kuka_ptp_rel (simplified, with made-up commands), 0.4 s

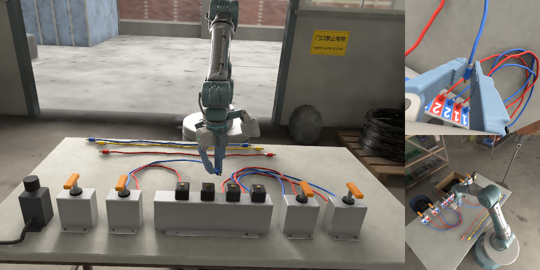R joints 5 29 98 5 56 -36, 575 -34 880, -4 7 -100, -47 88 8, 13. Torso joints 62. Base. Camera 1417 -108 1369, -91 2 -40, 1 100 4

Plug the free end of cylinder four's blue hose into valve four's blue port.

PTP_REL {A1 3.47, A2 5.59, A3 -9.90, A4 -2.68, A5 2.67, A6 14.33}
GRIP(6.9)
